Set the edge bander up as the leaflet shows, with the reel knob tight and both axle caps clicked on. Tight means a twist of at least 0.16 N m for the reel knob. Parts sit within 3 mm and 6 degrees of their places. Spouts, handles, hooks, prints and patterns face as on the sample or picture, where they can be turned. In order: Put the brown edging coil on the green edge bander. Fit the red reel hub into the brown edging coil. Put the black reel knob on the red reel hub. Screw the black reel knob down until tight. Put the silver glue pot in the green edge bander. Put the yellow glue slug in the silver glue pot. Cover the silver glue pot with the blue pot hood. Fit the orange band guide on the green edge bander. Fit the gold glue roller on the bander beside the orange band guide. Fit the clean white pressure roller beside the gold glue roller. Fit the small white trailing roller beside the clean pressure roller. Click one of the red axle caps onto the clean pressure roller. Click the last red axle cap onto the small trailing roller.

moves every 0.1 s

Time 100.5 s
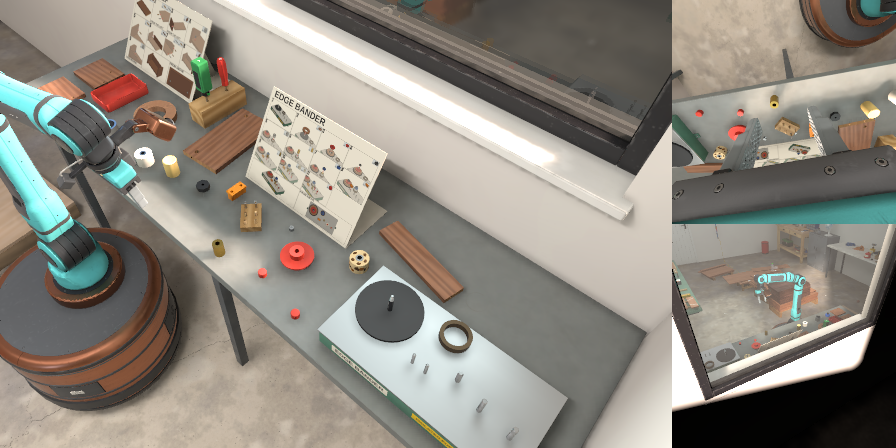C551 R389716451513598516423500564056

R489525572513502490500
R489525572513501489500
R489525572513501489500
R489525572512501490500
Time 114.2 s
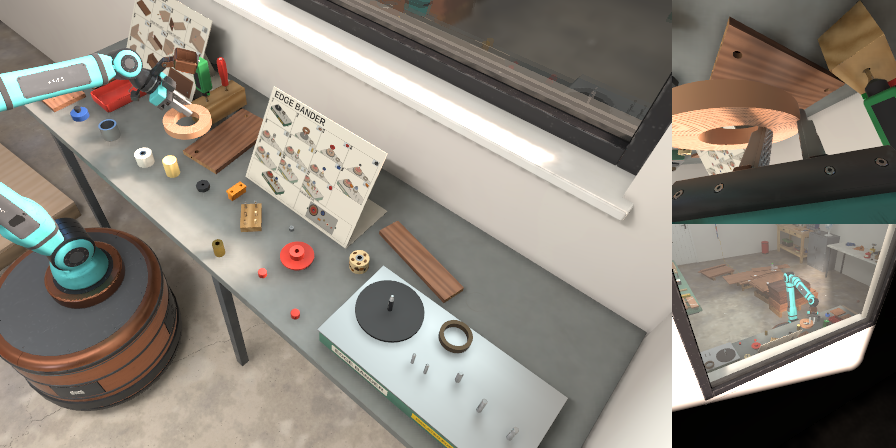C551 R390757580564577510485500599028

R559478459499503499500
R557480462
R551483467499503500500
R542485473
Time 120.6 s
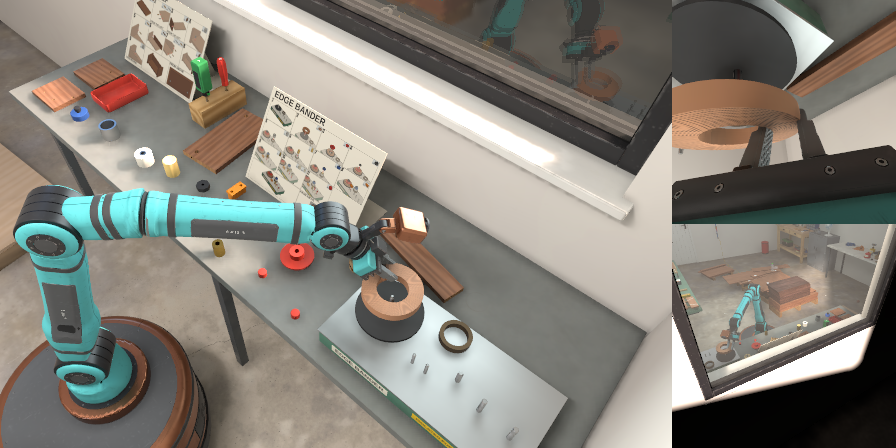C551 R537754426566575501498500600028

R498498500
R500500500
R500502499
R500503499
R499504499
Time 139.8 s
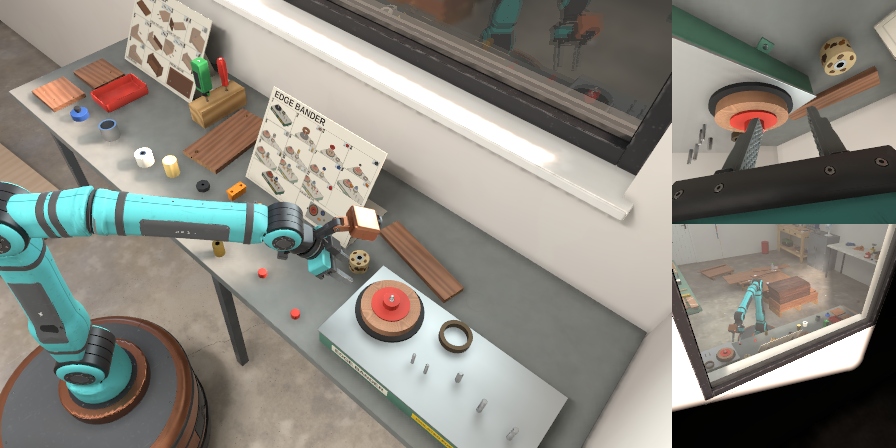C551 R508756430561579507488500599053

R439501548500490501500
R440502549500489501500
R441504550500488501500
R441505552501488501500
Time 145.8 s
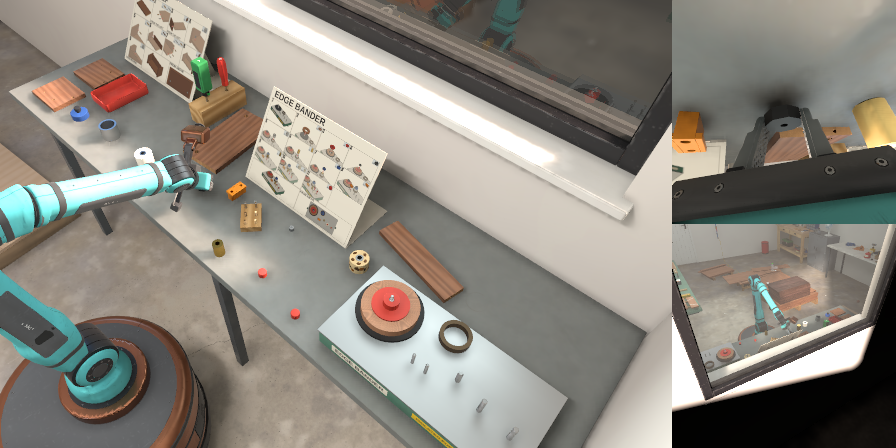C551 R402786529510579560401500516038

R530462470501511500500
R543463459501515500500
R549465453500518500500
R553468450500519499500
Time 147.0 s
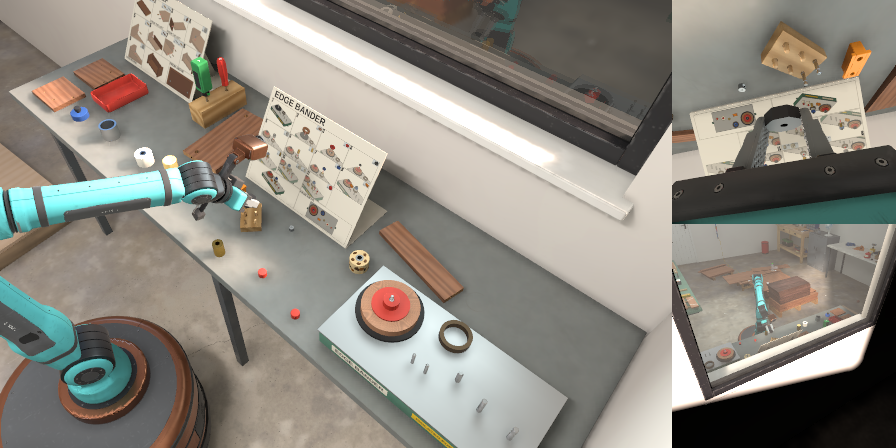C551 R445760489540578548424499565038

R559481447499521499500
R559483447499521499500
R560484447499520499500
R560486447500520499500
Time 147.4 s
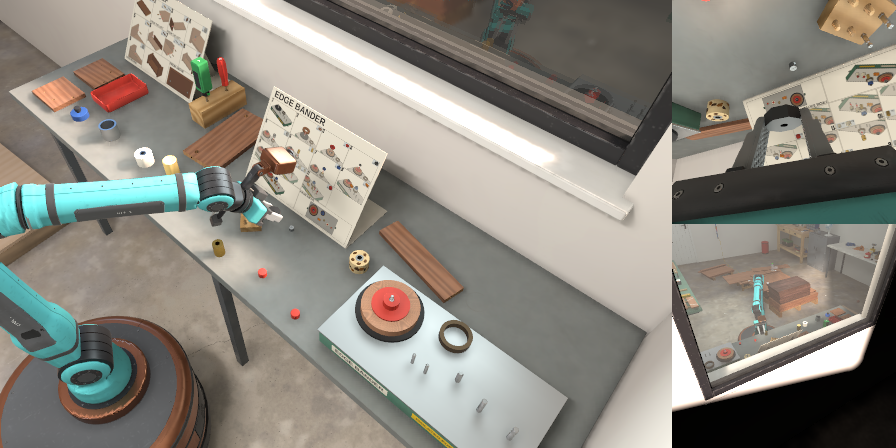C551 R465754471550578537442499582038

R560488448499519499500
R561489448499519499500
R561491449499518500500
R561492449499518500500
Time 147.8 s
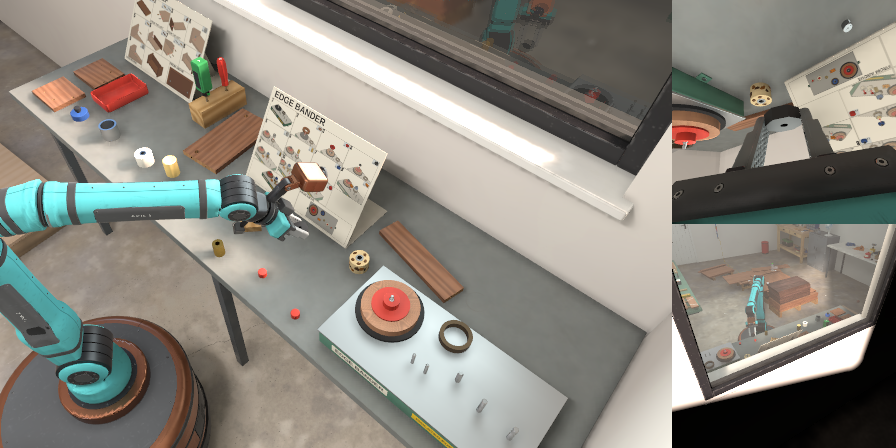C551 R484751455557578526459499591038

R561494449499517500500
R561495449499516500500
R562497450499515500500
R562498451499514500500
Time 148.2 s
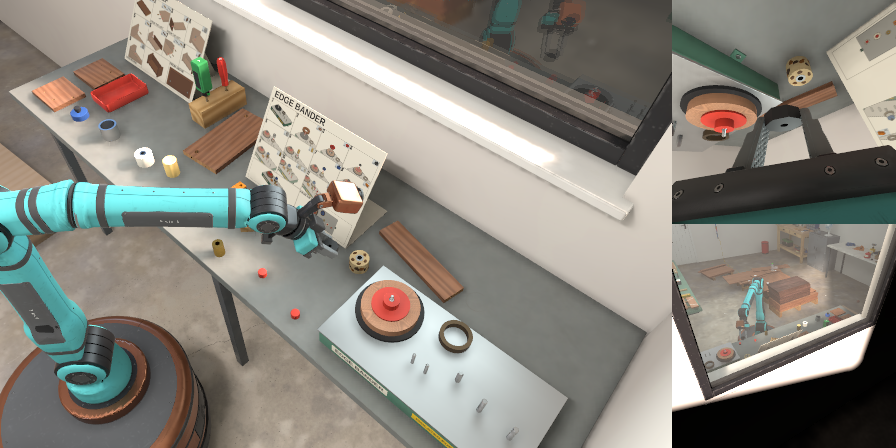C551 R500749441559579516474500596038

R562500452500514500500
R561502453500513500500
R560504455500512500500
R555505459499510500500
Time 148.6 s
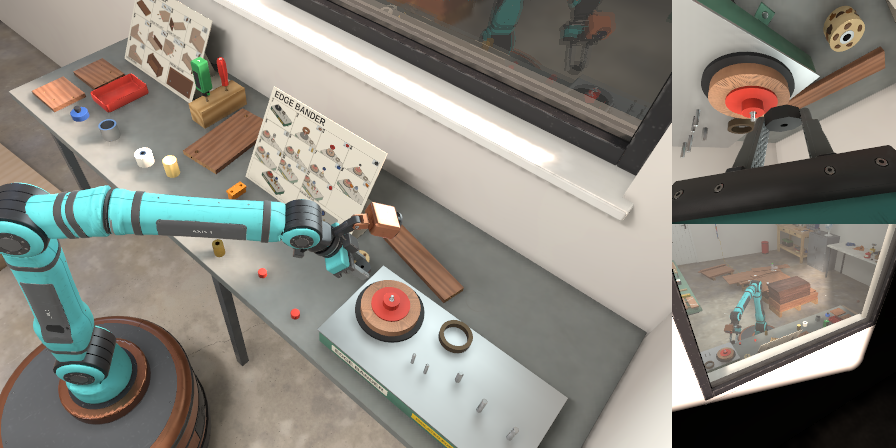C551 R522750424560580507489499599038

R548506465499508499500
R537506472499506499500
R527506480
R516505487
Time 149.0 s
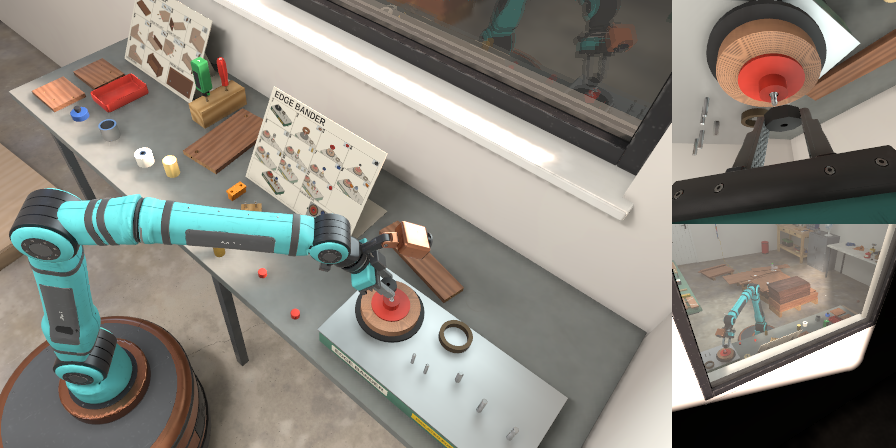C551 R535753414561580502497500600038

R507502494500501500500
R502500498500501500500
hold
R499499500
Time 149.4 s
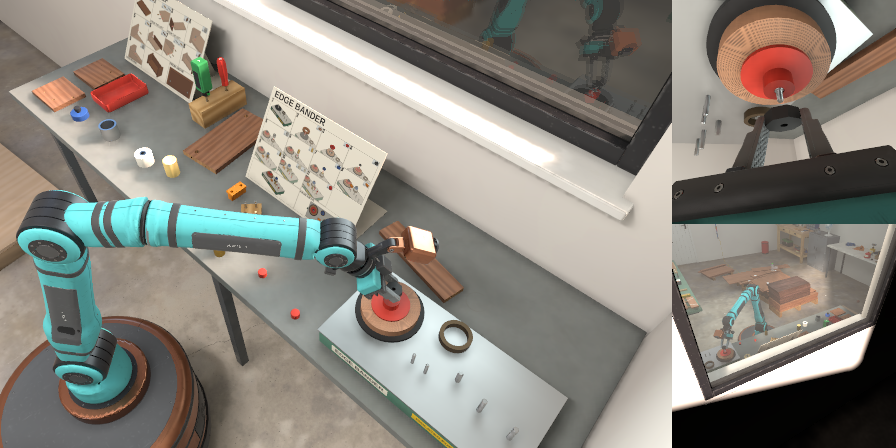C551 R538753413561580501498500600038

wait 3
R498498500
R497498500
hold
hold
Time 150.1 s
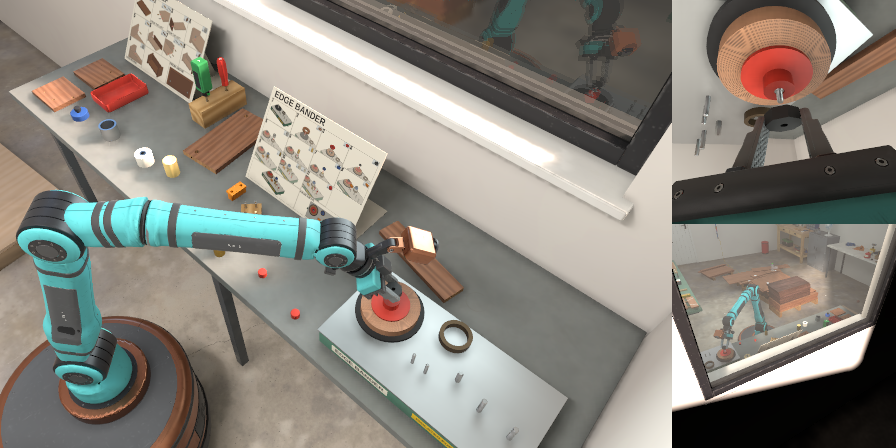C551 R537754413561580501498500600038

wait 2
R499499500
R500500500
R500502500501500499500
R500504500
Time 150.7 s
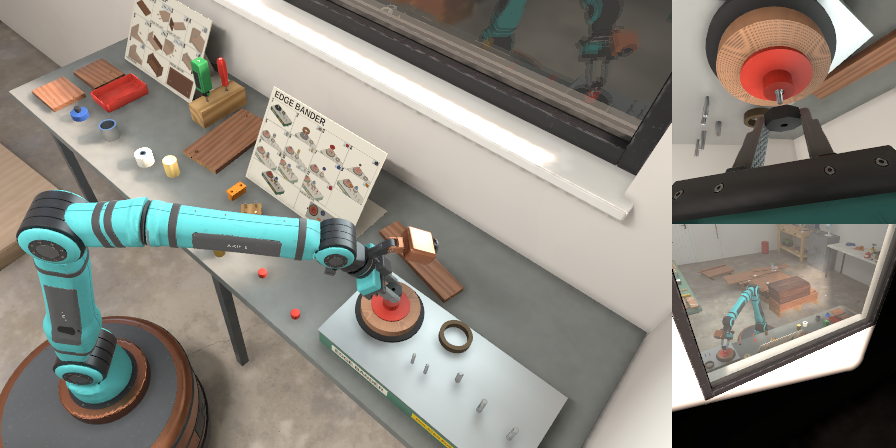C551 R537754413561579501498500600038

R499505499
R498505500
R498505500
R498505500
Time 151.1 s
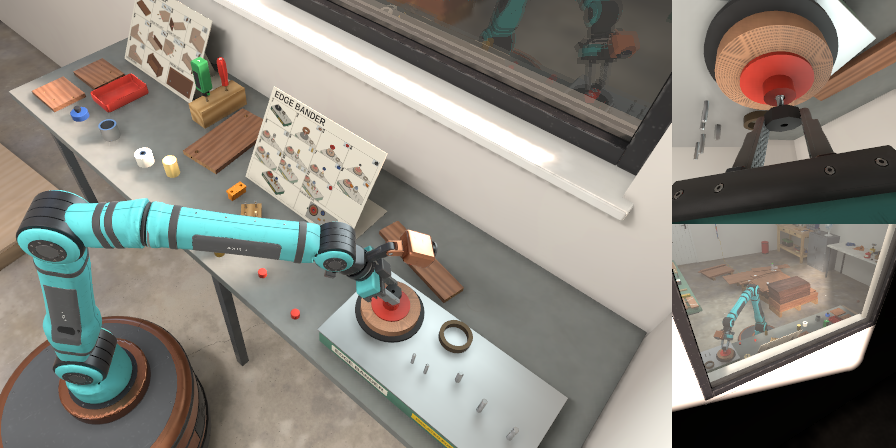C551 R537756413561579502498499600038

R499506500
R499506500
R499506500
R499506500
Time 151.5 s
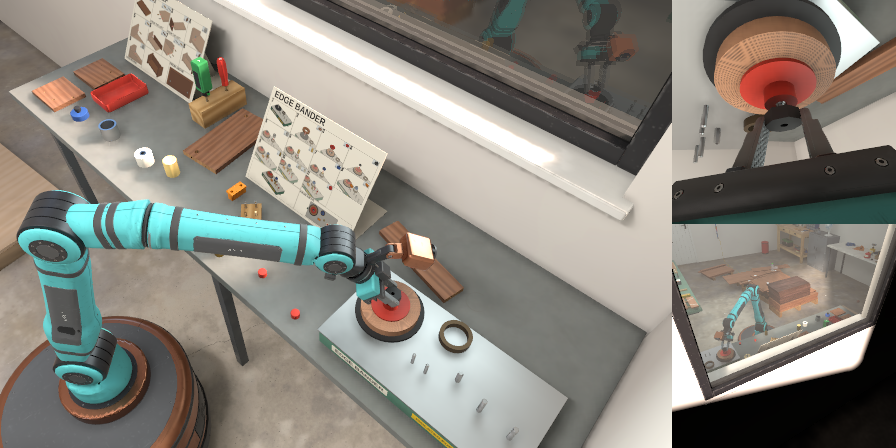C551 R537759413561579502498499600038

R499505500
R499506500
R499498500
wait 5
R499498500500500500514
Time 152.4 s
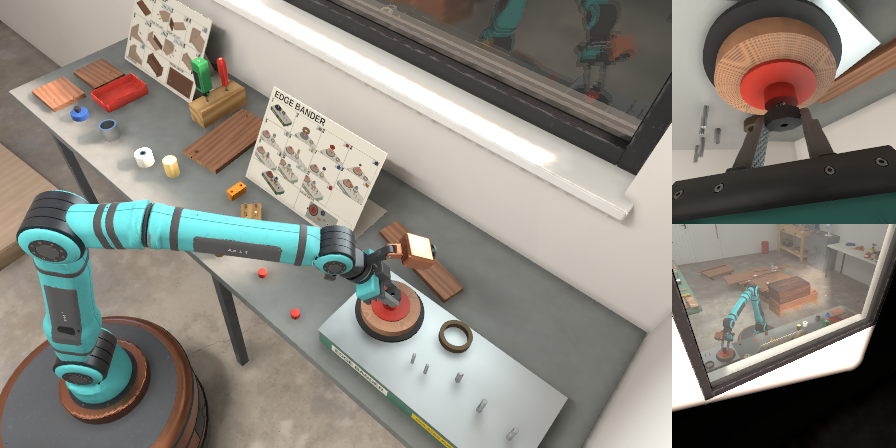C551 R537759413561579502498499600038

hold
hold
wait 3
R498499500500496505500
R498499501499492511500
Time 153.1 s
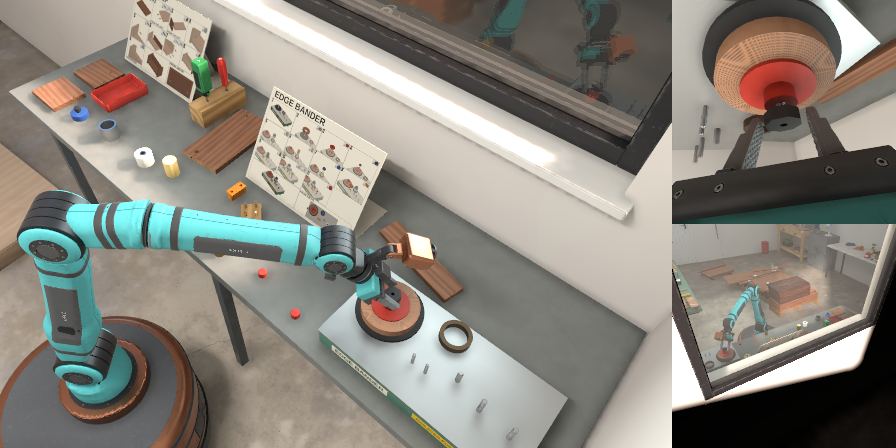C551 R537759413561579502498499600052

R498500500498487516500
R498500501497485519500
R497500500497484520500
R497500500496484521500
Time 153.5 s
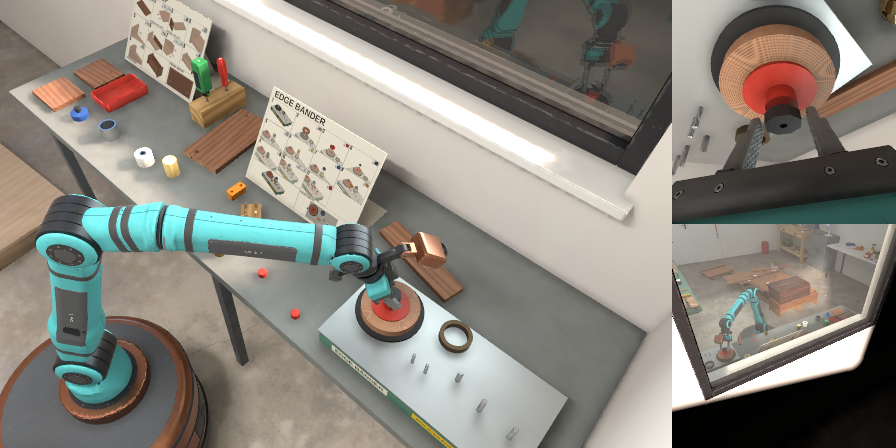C551 R537759413544589507483500599052

R497500499495484520500
R497500499494484520500
R496500499493484520500
R496500499493485520500
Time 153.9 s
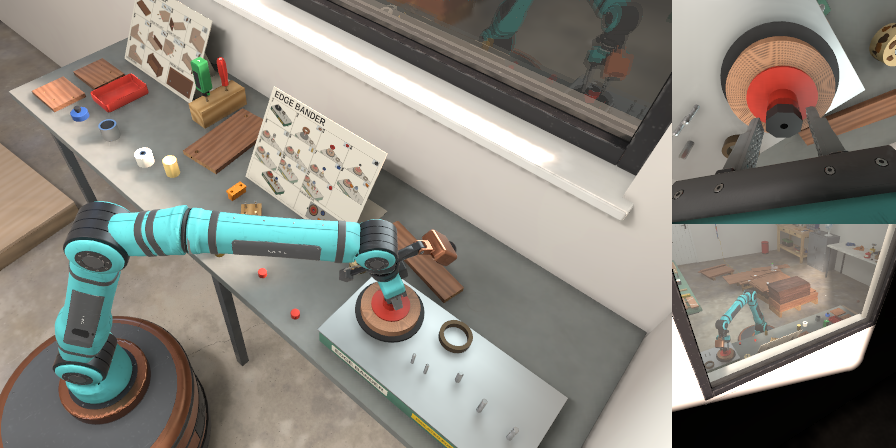C551 R537760413523597508466500594052

R496500499492485519500
R497500499492484518500
R497500500493476512500
R498499500495466507500
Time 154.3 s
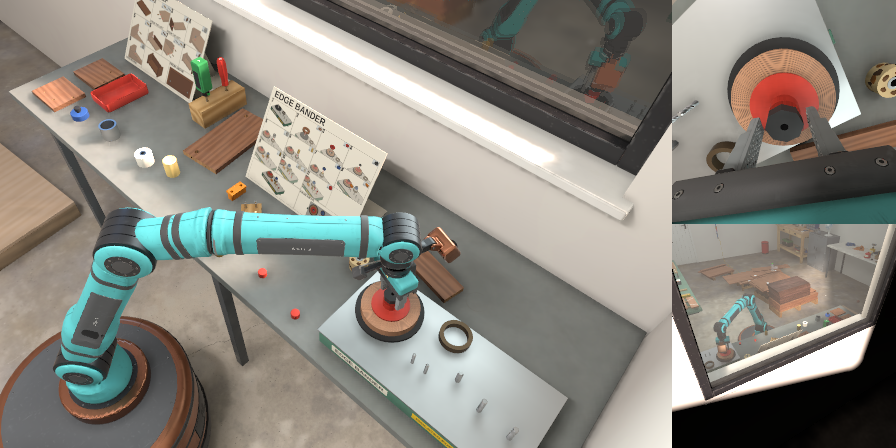C551 R536760413504600502453500588052

R498499500498452502500
R498498499499442501500
R499499499500435500500
R499499500500432500500
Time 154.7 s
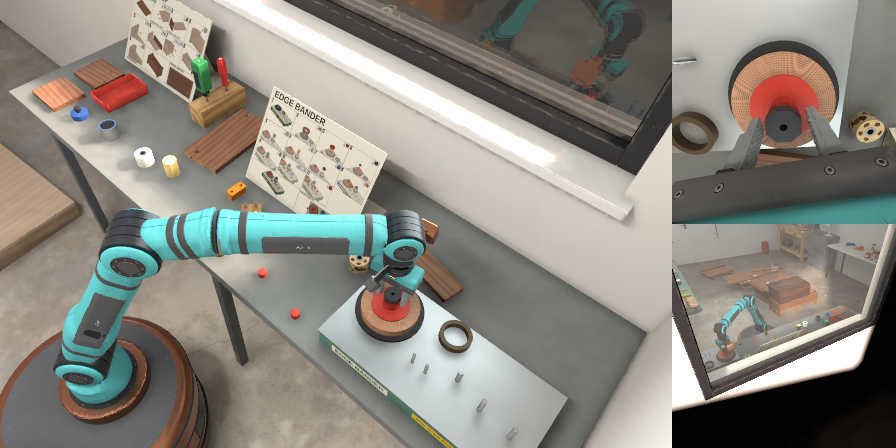C551 R536760413500600500412500547052

R499498500500431500500
R499498500500431500500
R499498500500431500500
R499498500500433501500
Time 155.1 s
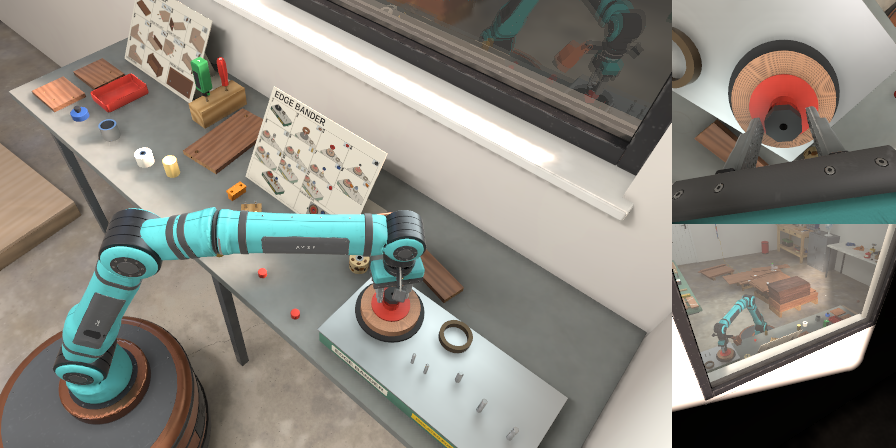C551 R536760413501600500403500474052

R498498500500445501500
R498498500500460500500
R499499500500478500500
hold
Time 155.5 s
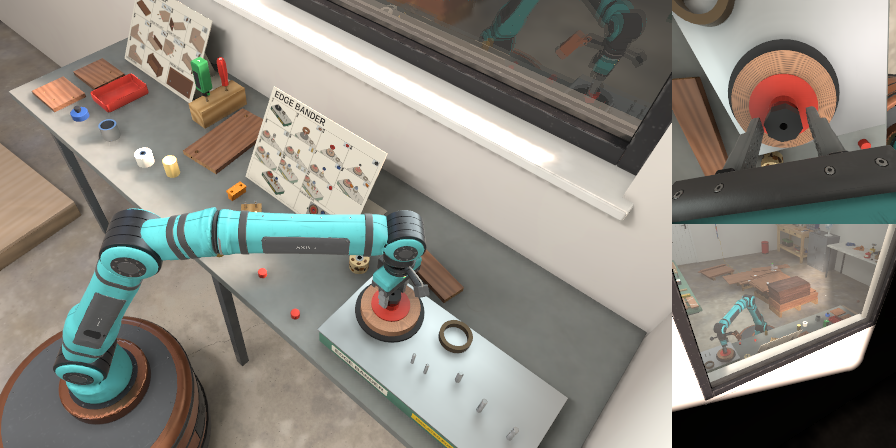C551 R536760413500600500428500430052

hold
R499499500500499500460
R498498500500500500460
R498498499500500500460
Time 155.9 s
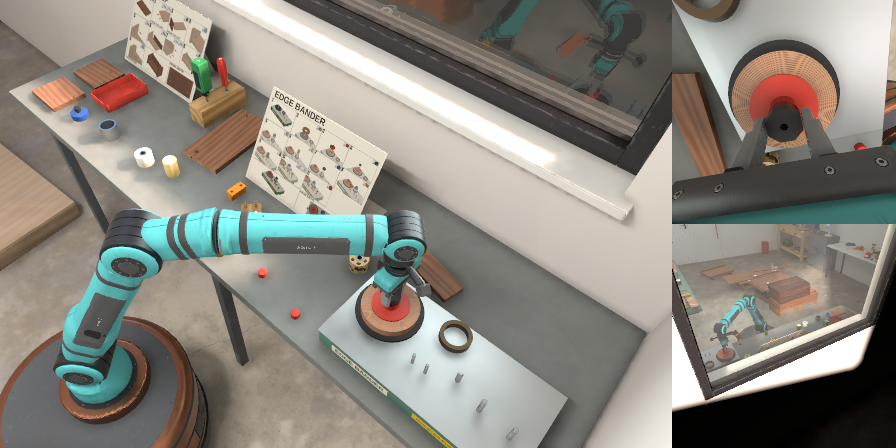C551 R536761413500600500431500428038

R498498500500500500490
R498498500500500500490
R498498500500500500490
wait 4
R498498500500514500500
R498498500500530500500
R498498500500549500500
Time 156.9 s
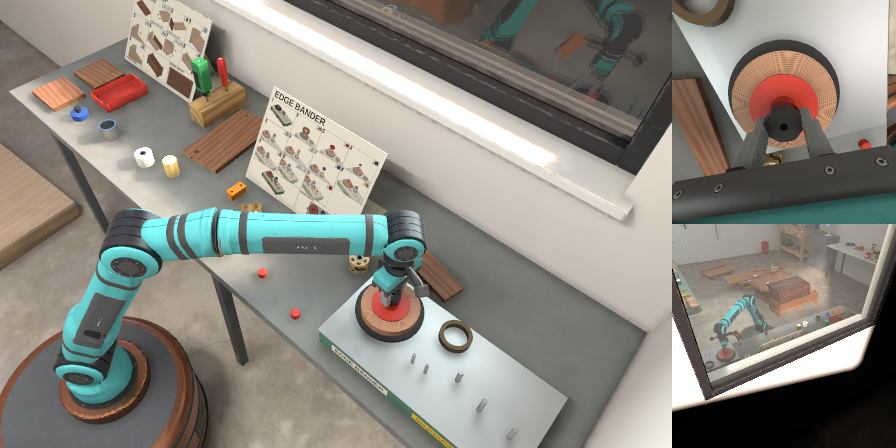C551 R536761413500600500423500436038

R498498500500562500500
R498498500500570500500
R498498500500574500500
R498498500500575500500
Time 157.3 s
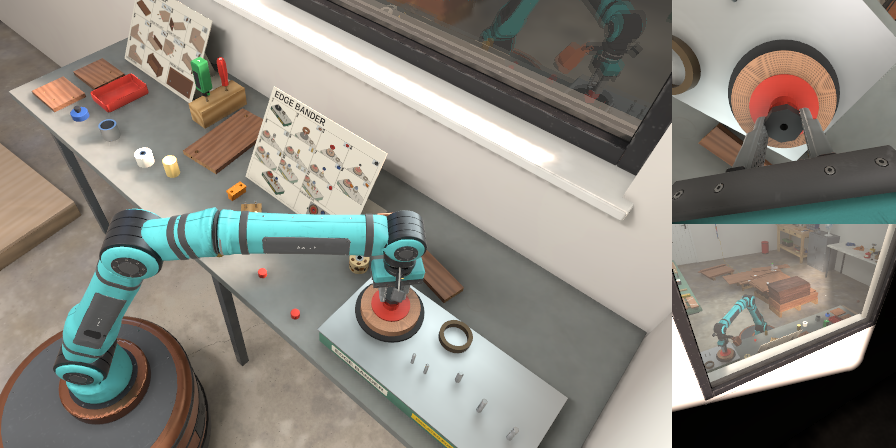C551 R536761413500600500400500499038

R498498499500575500500
R498498500500575500500
R498498500500575500500
R498498500500575500500
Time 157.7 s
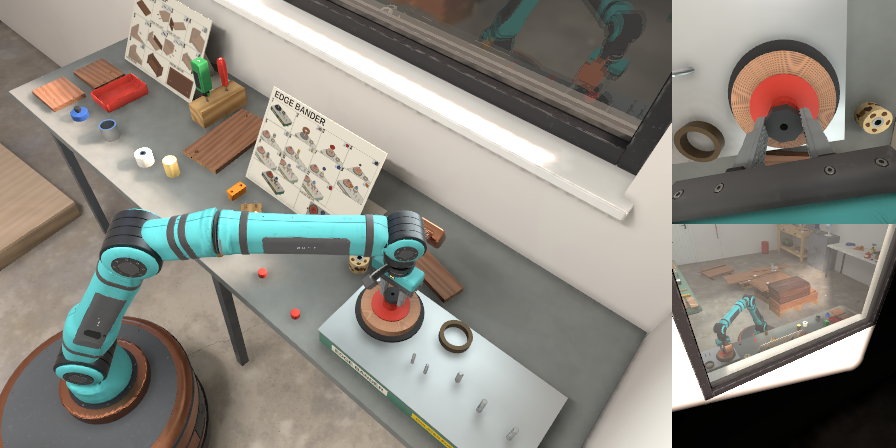C551 R536761413500600500430500571038

R498498500500574500500
R498498500500574500500
R498498500500575500500
R498498500500575500500
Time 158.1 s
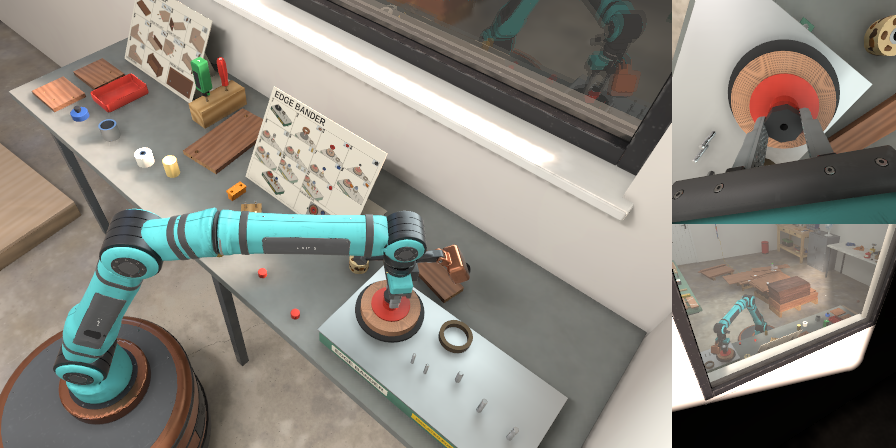C551 R536761413500600500492500600038

R498498500500575500500
R498498500500575500500
R498498500500575500500
R498498500500575500500
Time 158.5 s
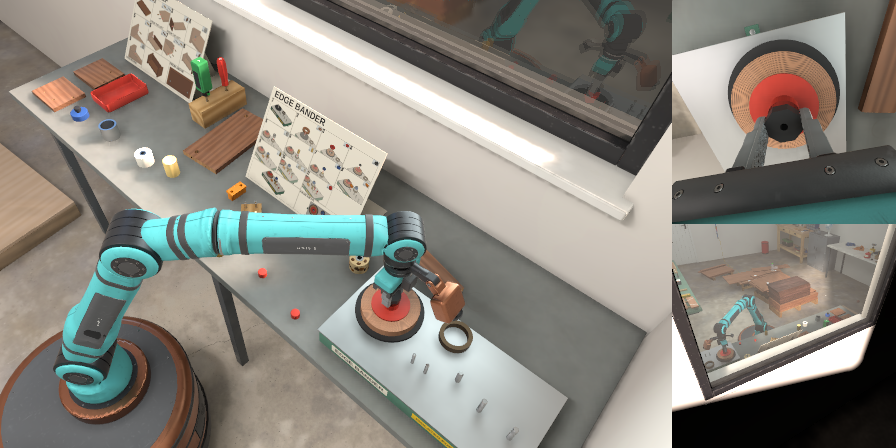C551 R536761413500600500573500568038

R498498500500575500500
R498498500500575500500
R498498500500575500500
R498498500500574500500
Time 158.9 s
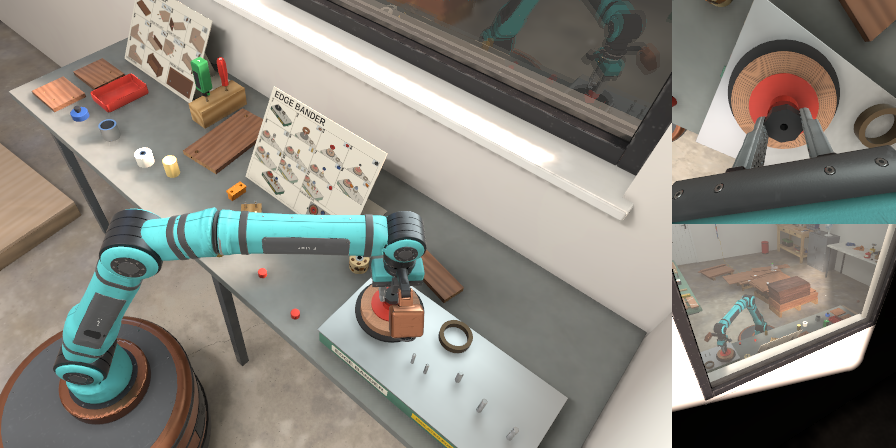C551 R536761413500600500600500495038

R498498500500574500500
R498498500500574500500
R498498500500572500500
R498498500500559500500
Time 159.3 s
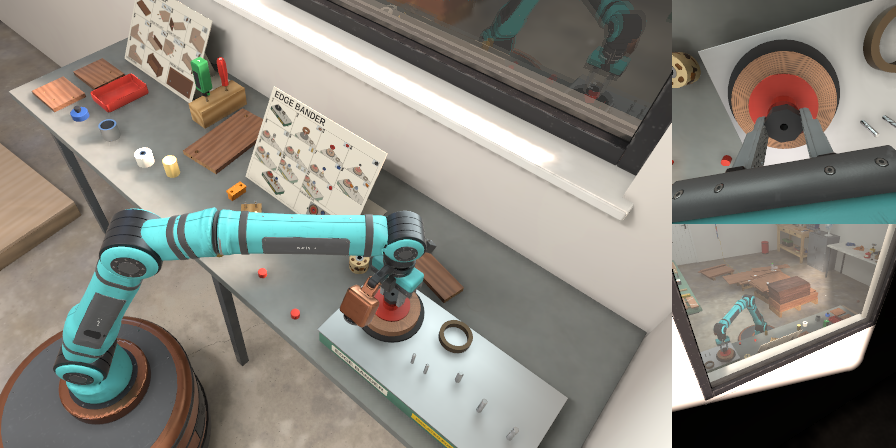C551 R536761413500600500566500425038

R498498500500543500515
R498498500500524500500
hold
hold
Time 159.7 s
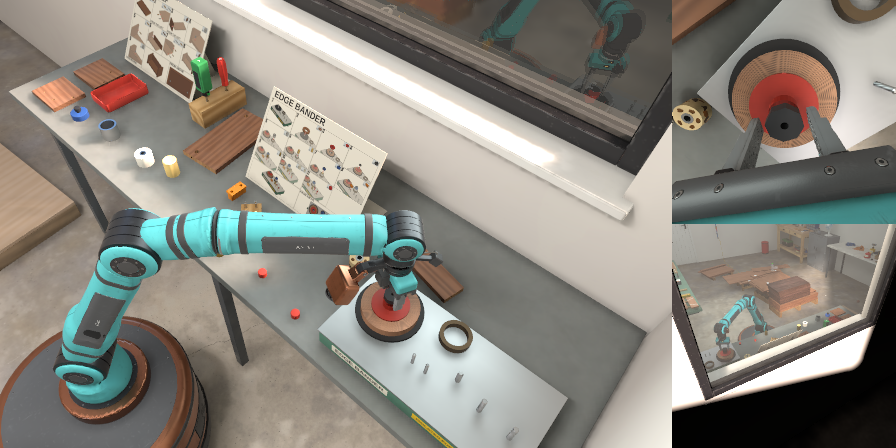C551 R536761413500600500534500406053

R499499499500499500500
R499499499500486500500
R499499500500470500500
R499498500500452500500
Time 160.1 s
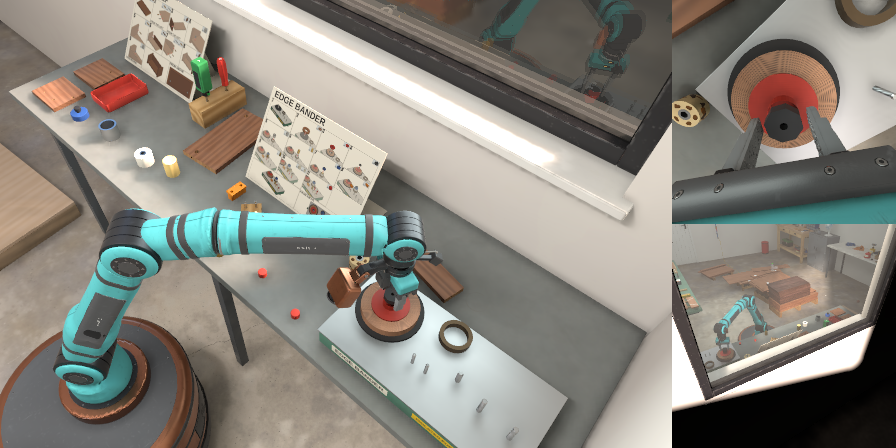C551 R536761413500600500539500408053

R499498500500439500500
R498498500500431500500
R498498500500428500500
R498498500500427500500
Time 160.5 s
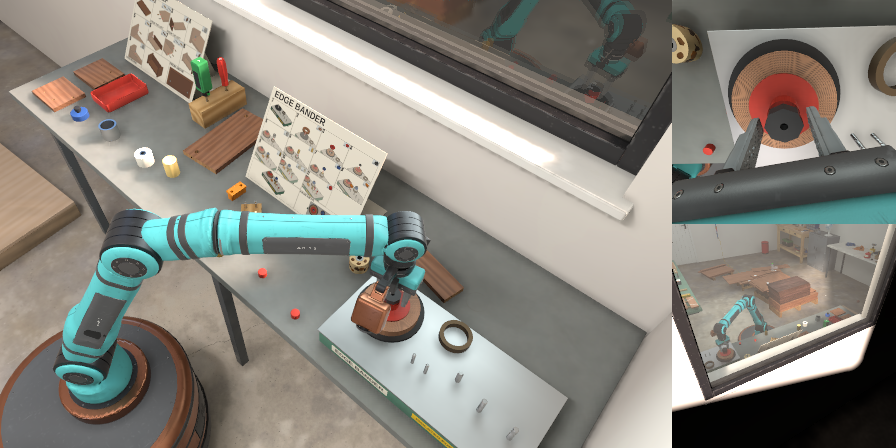C551 R536761413500600500591500458053

R499498500500427500500
R499499500500426499500
R499499500500426499500
R498499500500426499500
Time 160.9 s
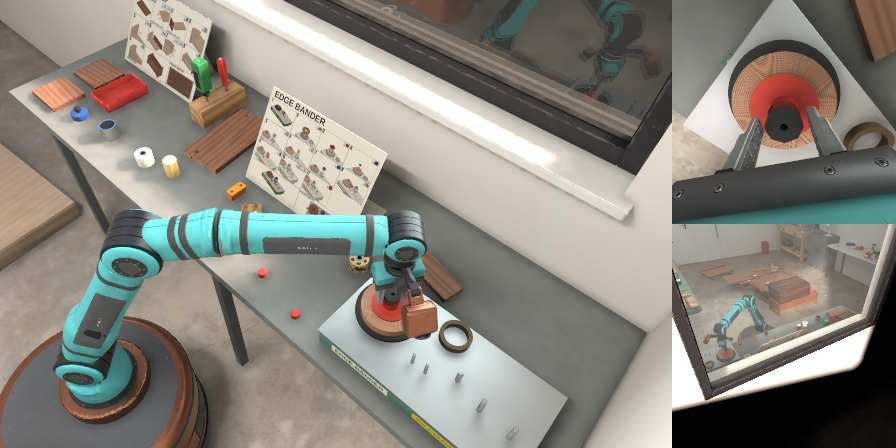C551 R536761413500600500594500535053

R498498500500427500500
R498498499500427500500
R499498499501427500500
R499498499501426500500
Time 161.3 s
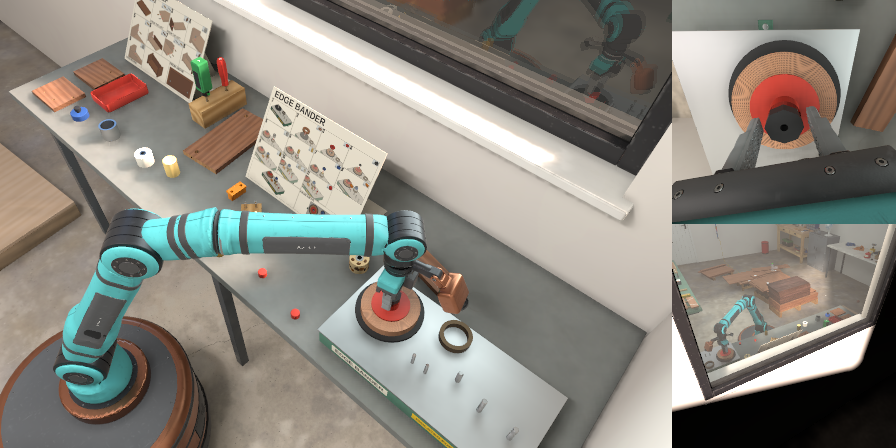C551 R536761413500600500541501591053

R499498500501426500500
R499498500500426500500
R498498500500426499500
R498498500501427500500
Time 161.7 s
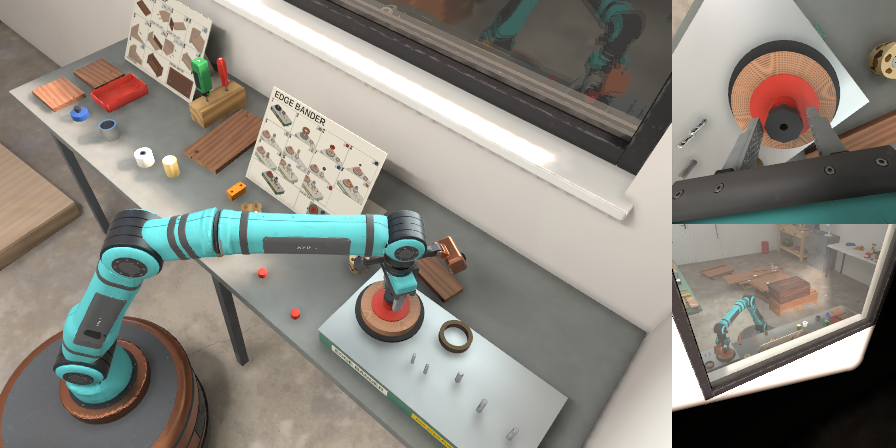C551 R536761413500600499463500593053

R498498500501427500500
R499499500501427500500
R499499500500426500500
R499498499500426500500
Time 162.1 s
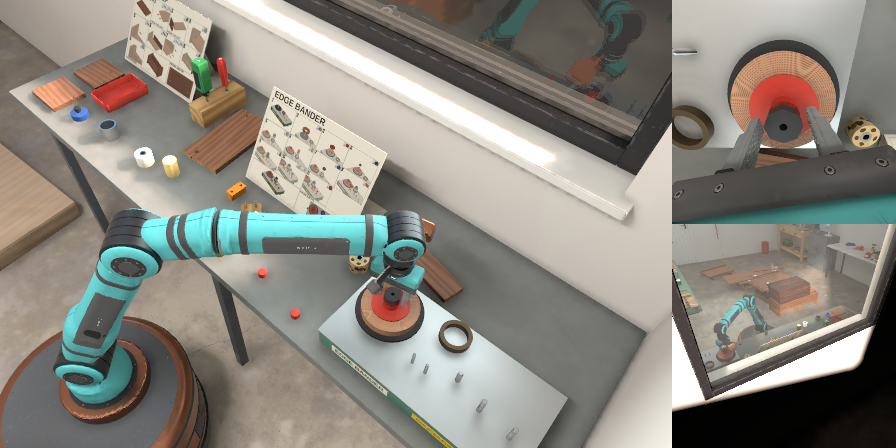C551 R536761413500600500408500539053

R499498499500426500500
R499498499500426500500
R499499500500426500500
R498498500500427500500
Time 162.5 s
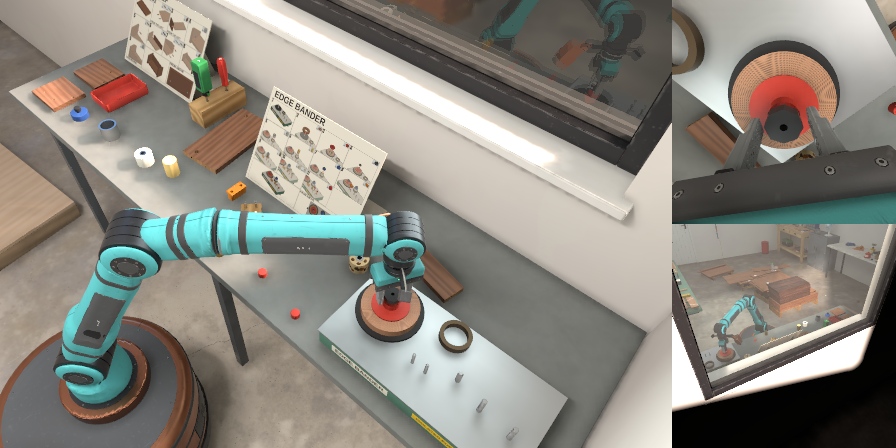C551 R536761413500600500404500471053

R498498500500429501500
R498498500500442501500
R499498500500458501500
R499499500500476500500
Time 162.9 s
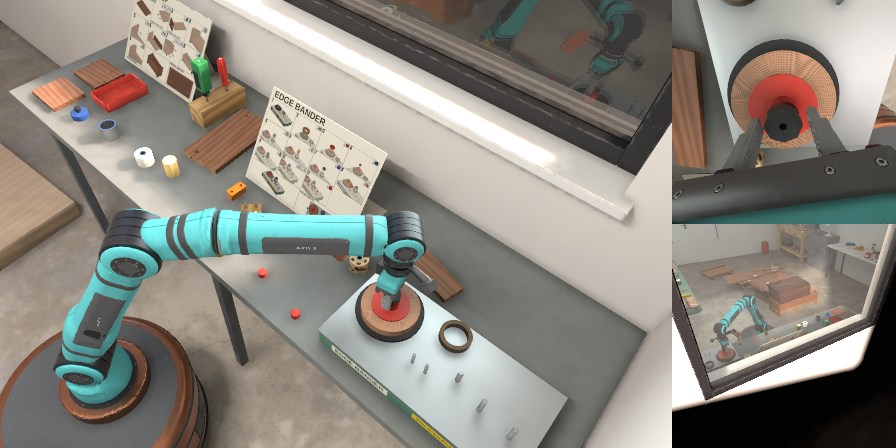C551 R536761413500600500452500412053

hold
hold
R499498500500499500460
R499498500500500500460
R499498500500500500460
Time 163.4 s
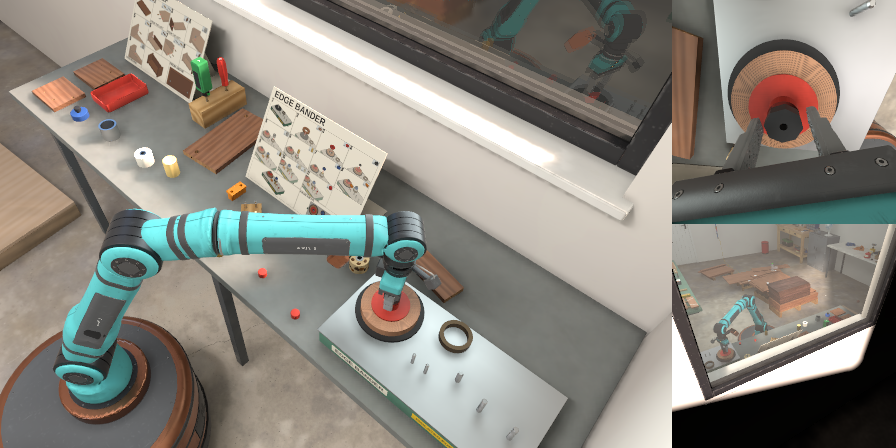C551 R536761413500600500461500408053

hold
hold
hold
R498499500500500500460
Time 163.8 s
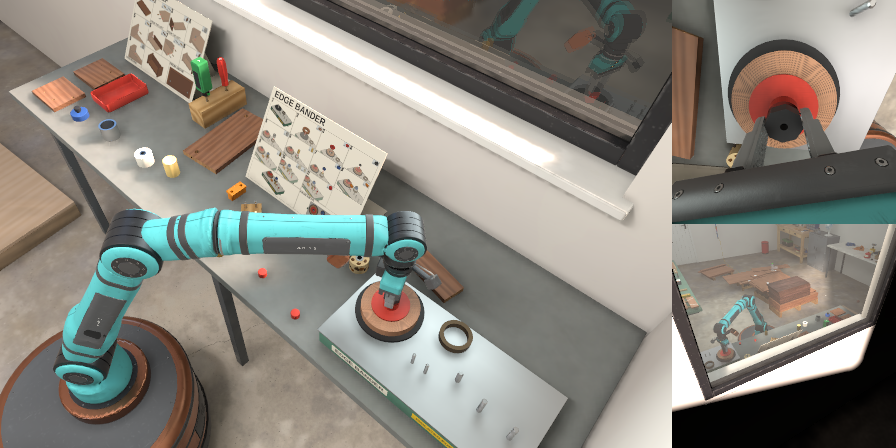C551 R536761413500600500461500408039

R498499500500500500490
R498499500500500500490
R498499500500500500490
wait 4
R498499499500515500500
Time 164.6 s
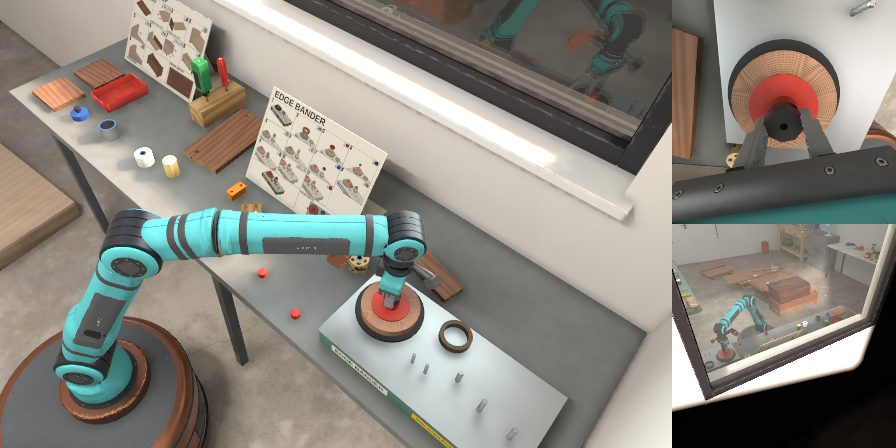C551 R536761413500600500461500408038

R498499499500530500500
R498499499500549500500
R498499500500562500500
R498499500500570500500
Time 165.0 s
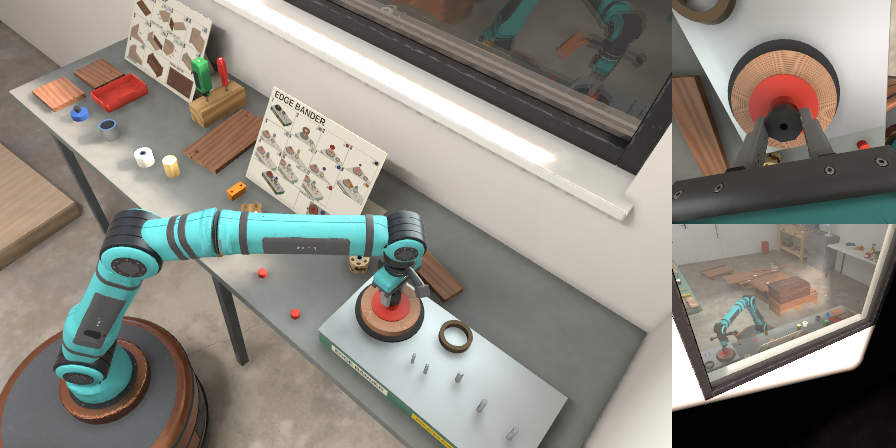C551 R536761413500600500422500438038

R498499500500573500500
R498499500500574500500
R498499499500574500500
R498499499500574500500
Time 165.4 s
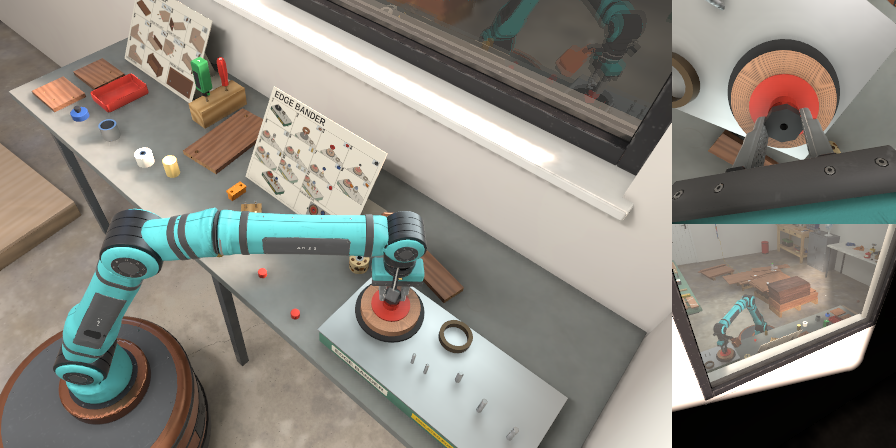C551 R536761413500600500401500512038

R498499499500574500500
R498499499500574500500
R498499499500575500500
R498499499500575500500
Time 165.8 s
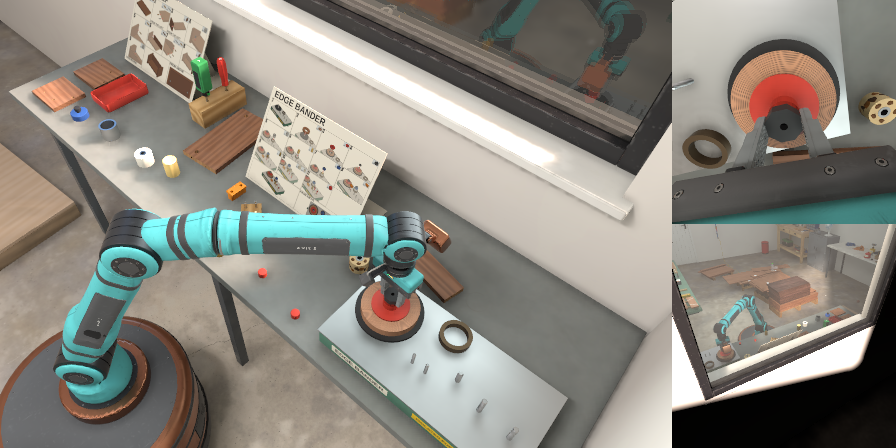C551 R536761413500600500439500579038

R498499500500575500500
R498499500500574500500
R498499500500574500500
R498499500500574500500
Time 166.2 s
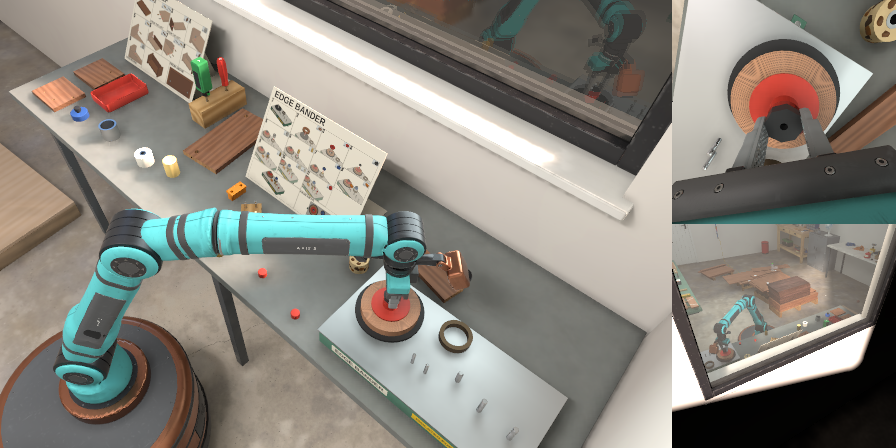C551 R536761413500600500513500599038

R498499500500575501500
R498499500500575501500
R498499500500575500500
R498499500500574500500
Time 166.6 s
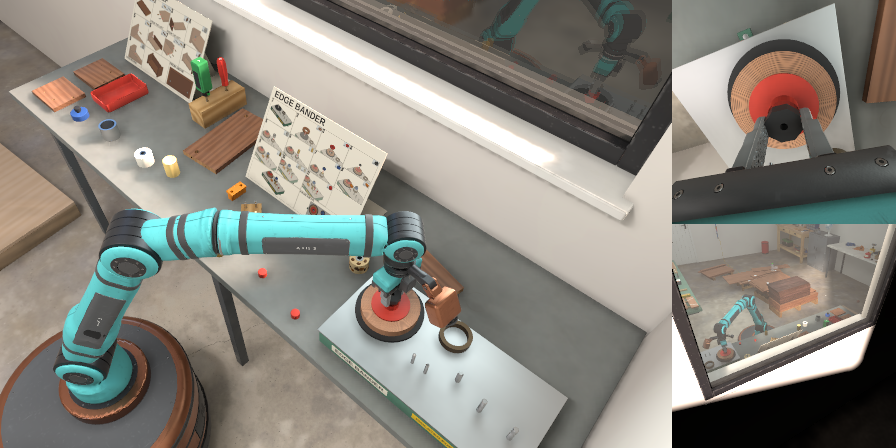C551 R536761413501600500581500559038

R498499500500573500500
R498499500500573500500
R498499500500574500500
R498499500500574500500
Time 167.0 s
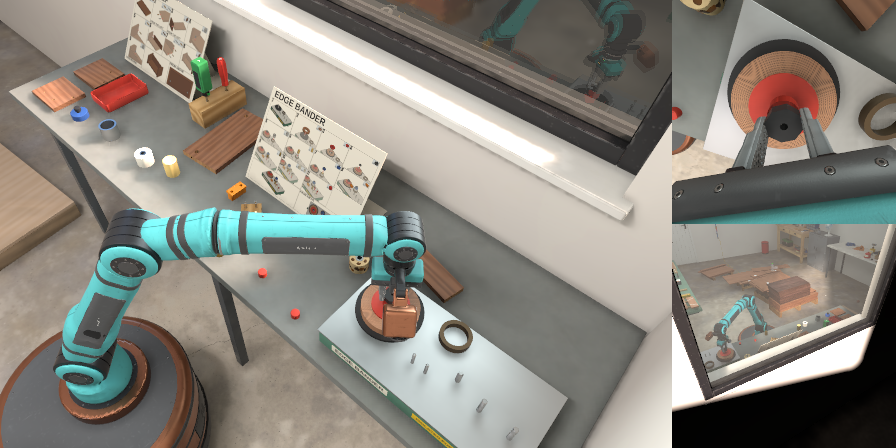C551 R536761413500600500600500494038

R498499500500574500500
R498499500500574500500
R498499500500571500500
R498499500500558500500
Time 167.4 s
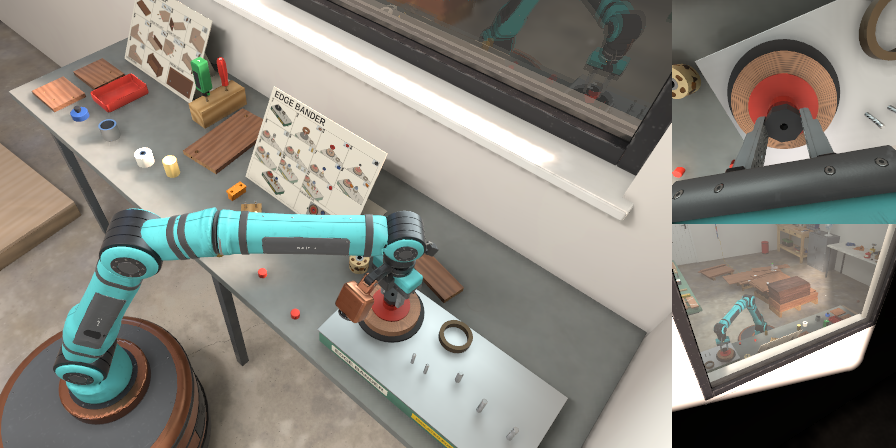C551 R536761413500600500558500419038

R498499500500542500515
R498499500500524500500
hold
hold
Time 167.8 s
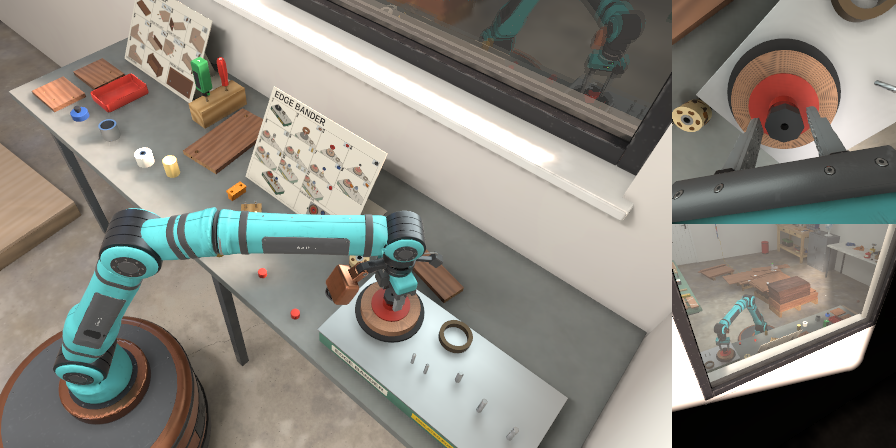C551 R536761413500600499533500406053

R499498499501499500500
R499498499501486500500
R499498500500470500500
R499498500500452500500
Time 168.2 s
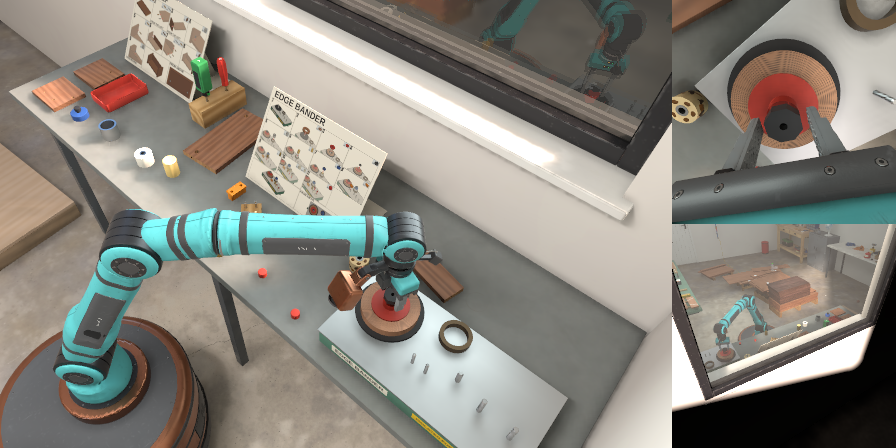C551 R536761413500600500543500410053

R499498500500439500500
R499498500500431500500
R498499500500427500500
R498499500500426499500
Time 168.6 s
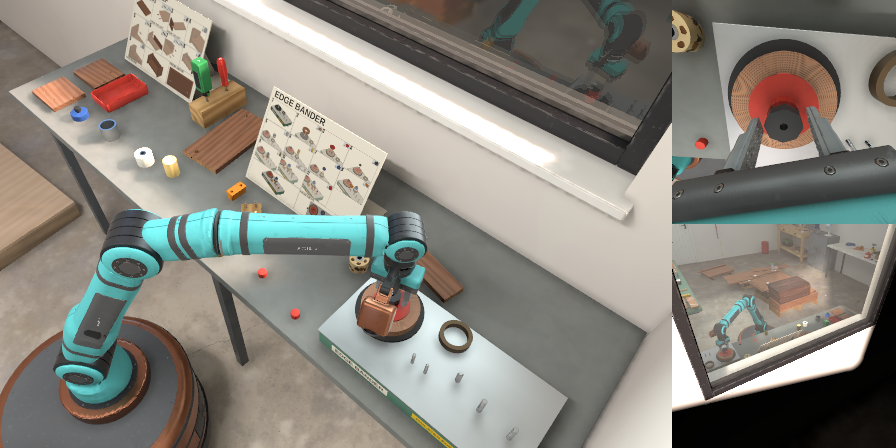C551 R536761413499600500590500457053

R498499500500426499500
R499498500500426499500
R499498500500426500500
R499498500500426500500
